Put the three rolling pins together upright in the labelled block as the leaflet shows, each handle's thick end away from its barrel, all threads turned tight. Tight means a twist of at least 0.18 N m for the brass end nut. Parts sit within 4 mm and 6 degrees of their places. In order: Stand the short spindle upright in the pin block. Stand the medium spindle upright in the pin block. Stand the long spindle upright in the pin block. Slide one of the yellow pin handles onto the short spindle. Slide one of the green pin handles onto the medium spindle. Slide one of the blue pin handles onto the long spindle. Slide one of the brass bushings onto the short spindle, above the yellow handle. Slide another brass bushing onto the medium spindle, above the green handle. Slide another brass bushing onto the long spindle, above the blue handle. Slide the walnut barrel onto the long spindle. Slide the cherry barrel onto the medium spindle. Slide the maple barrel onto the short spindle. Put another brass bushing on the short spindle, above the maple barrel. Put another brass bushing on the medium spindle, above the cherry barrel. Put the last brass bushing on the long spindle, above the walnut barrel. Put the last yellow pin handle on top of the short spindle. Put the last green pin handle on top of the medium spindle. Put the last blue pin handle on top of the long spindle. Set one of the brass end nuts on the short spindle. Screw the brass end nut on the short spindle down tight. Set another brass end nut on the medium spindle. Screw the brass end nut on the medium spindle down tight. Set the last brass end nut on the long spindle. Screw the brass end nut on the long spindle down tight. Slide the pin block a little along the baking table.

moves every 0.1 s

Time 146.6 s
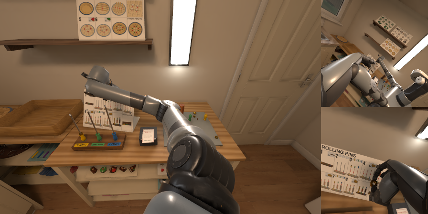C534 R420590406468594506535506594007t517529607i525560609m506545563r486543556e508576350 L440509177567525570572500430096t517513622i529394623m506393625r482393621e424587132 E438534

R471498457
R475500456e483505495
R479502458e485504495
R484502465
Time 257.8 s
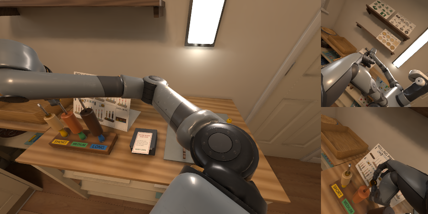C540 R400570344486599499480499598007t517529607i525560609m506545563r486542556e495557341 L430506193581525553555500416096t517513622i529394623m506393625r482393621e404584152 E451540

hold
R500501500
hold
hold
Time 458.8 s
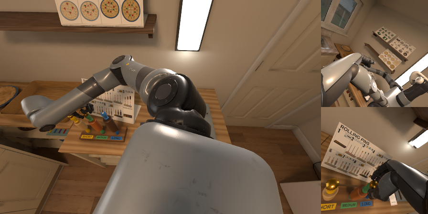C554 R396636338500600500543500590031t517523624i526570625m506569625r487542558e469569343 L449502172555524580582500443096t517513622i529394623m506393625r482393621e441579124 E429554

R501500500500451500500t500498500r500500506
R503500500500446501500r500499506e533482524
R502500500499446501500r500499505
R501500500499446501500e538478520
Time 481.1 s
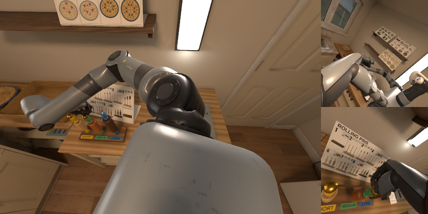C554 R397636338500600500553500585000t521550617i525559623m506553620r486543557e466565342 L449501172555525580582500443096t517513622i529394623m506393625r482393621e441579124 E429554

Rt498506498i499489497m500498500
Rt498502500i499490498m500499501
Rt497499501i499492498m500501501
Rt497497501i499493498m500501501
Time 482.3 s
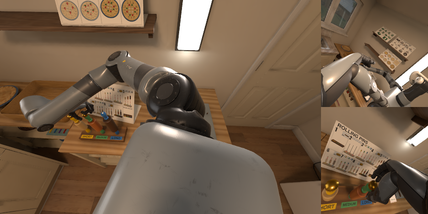C554 R396636337500600500553500585042t516514623i526572624m506572624r487540567e466565343 L449501172555525580582500443096t517513622i529394623m506393625r482393621e441579124 E429554

Rt501507500
hold
hold
hold
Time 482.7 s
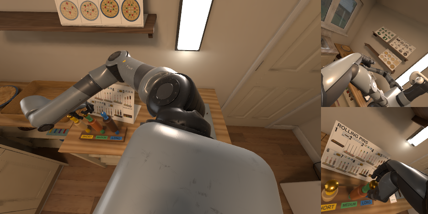C554 R397636338500600500553500585035t517521623i526572624m506572624r487540567e466565342 L449501172555525580582500443096t517513622i529394623m506393625r482393621e441579124 E429554

hold
hold
R500500499
R499500499
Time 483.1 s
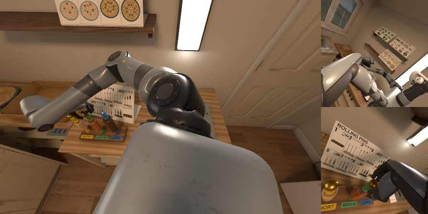C554 R396636337500600500553500585034t517521623i526572624m506572624r487540567e466565343 L449501172555525580582500443096t517513622i529394623m506393625r482393621e441579124 E429554

hold
hold
hold
hold
hold
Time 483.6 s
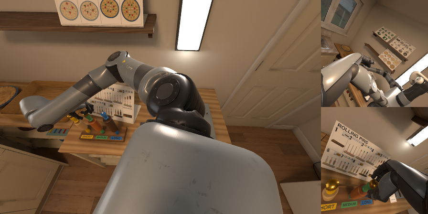C554 R396636337500600500553500585034t517521623i526572624m506572624r487540567e466565342 L449501172555525580582500443096t517513622i529394623m506393625r482393621e441579124 E429554

R501500500500483500500t500502500m500499500
R501500500500466500500t500506499i500498500m500497499r500500498
R501500500500461501500t500501500i500500501m500499500r500501500
R502500500499463501500m500501500e521486516
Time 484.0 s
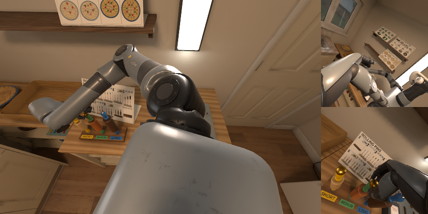C554 R396636337500600500508500600030t517524623i526572625m506570624r487540566e472563348 L449501172555525580582500443096t517513622i529394623m506393625r482393621e441579124 E429554

R502500500499477500500r500500501
R500500500500492500500i500500499
Rt500499500
hold
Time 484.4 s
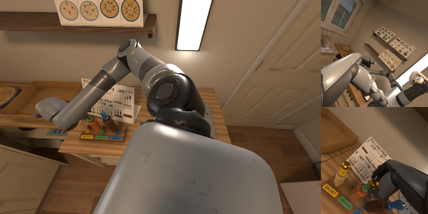C554 R396636337500600500494500600033t517522623i526572624m506572624r487540567e476560350 L449501172555525580582500443096t517513622i529394623m506393625r482393621e441579124 E429554

hold
R501499500
Rt500505500i500496500m500495500
R500500501500501500500t500511500i499490500m500489500
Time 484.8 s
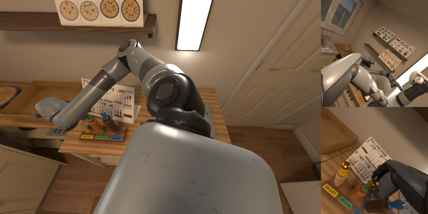C554 R396636337500600500495500600028t517525623i526570624m506569624r487540567e476560350 L449501172555525580582500443096t517513622i529394623m506393625r482393621e441579124 E429554

R499500501500502500500t500511500i499490500m500489500
R499500501500502500500t500502500i500501500m500499500
R500500500500502500500t502515495i500495498m500496497r500500498
Rt504528489i499489496m500490494r500500497
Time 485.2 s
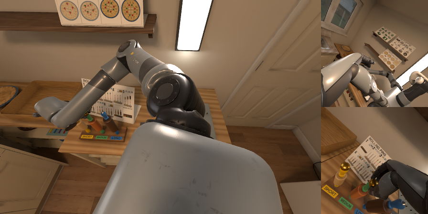C554 R396636337500600500498500600019t517530623i525567624m506565624r487540566e476560350 L449501172555525580582500443096t517513622i529394623m506393625r482393621e441579124 E429554

R500500500500502500500t503523491i499489496m500490495r500500497
R500500500500502500500t502523492i499486496m500488496r500500497
R500500500500502500500r500500497
R500499500500503500500r500500497
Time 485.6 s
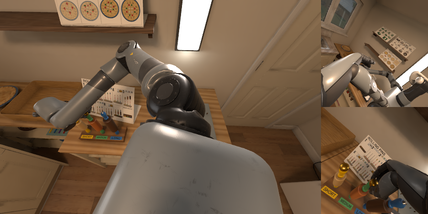C554 R396636338500600500501500600018t516531623i525566624m506564624r487540562e475561349 L449501172555525580582500443096t517513622i529394623m506393625r482393621e441579124 E429554

R500500500500505500500m500488495r500500497
R500500500500507500500
R500500500500509500500t504524491r500501497
R500500500500510500500
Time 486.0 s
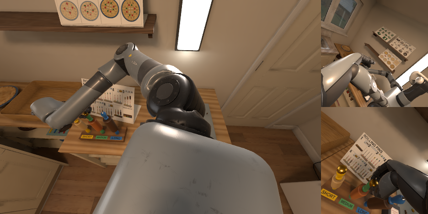C554 R396636337500600500513500599018t515530623i525566624m506564624r487541558e473562348 L449501172555525580582500443096t517513622i529394623m506393625r482393621e441579124 E429554

R500500500500508500500
Rt506527489i499486495m500486494r500501499
Rt507531487i499484495m500485493
Rt508534485i499483494m500483492r500501499
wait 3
R500500501
hold
hold
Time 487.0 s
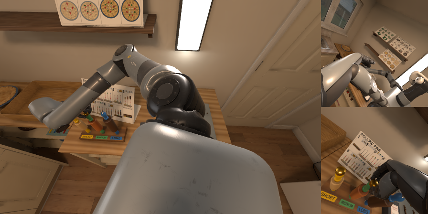C554 R396636338500600500517500599017t515531623i525565624m506564624r486543556e472563347 L449501172555525580582500443096t517513622i529394623m506393625r482393621e441579124 E429554

R501500501500505500500
R500500501500510500500t509534484
R500500500500512500500
R500500500500511500500
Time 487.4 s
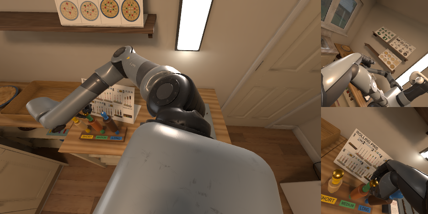C554 R396636338500600500528500596017t514531623i525565624m506564624r486543556e470564346 L449501172555525580582500443096t517513622i529394623m506393625r482393621e441579124 E429554

R500500500500507500500
hold
Rt512534485
hold
Rt510526490i499487496m500486494
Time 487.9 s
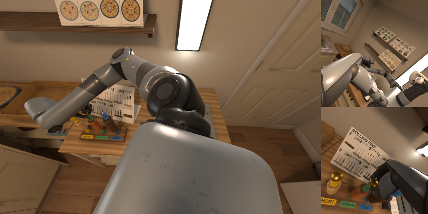C554 R396636338500600500533500594018t514530623i525564624m506565624r486543556e469564345 L449501172555525580582500443096t517513622i529394623m506393625r482393621e441579124 E429554

R501499501t503509498i500496499m500495499
Rt499500500i500501500m500501500
R500498501t499500500i500502500m500501500
R500498500t500499499i500502500m500502499
R500498500500501500500t500499499i500502500m500502500
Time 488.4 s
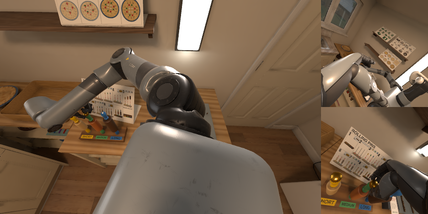C554 R396636338500600500534500594023t513527623i525567624m506567625r486543556e470564345 L449501172555525580582500443096t517513622i529394623m506393625r482393621e441579124 E429554

R500497500t501494499i501506500m500505500r500499502
R500491500t503489500i501510500m500508500r500499505e499494501
R500484500t503492501i501507501r500499505e499490502
R501476500i500502500r500499506e502488504
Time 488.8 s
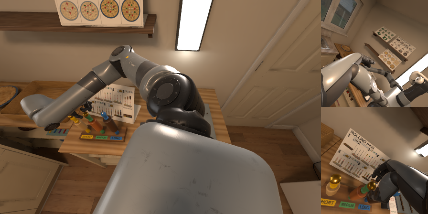C554 R396632338500600500535500594040t515519623i526575624m506574624r487541561e470562346 L449501172555525580582500443096t517513622i529394623m506393625r482393621e441579124 E429554

R501469499r500499505e504486505
R501464500t501501500i500499500r500499504e502485504
R500462500e500479503
R500469501r500500501e499476502
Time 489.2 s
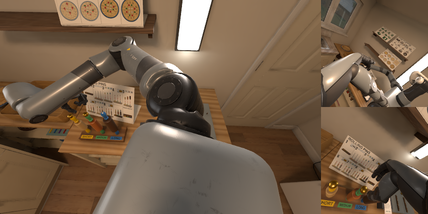C554 R396617338499600500535501594040t516518623i526575625m506575624r487540566e471554348 L449501172555525580582500443096t517513622i529394623m506393625r482393621e441579124 E429554

R499480500e499479500 Le500500500
R500490500e499488500
hold
hold
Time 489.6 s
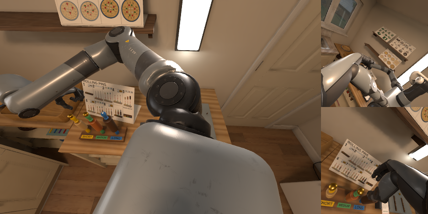C554 R396611338500600500535501594040t516518623i526575625m506575624r487540566e471549348 L449501172555525580582500443096t517513622i529394623m506393625r482393621e441579124 E429554

hold
hold
R499500498499499499500
R498501494498497499500
R497501490496495499500e498504499
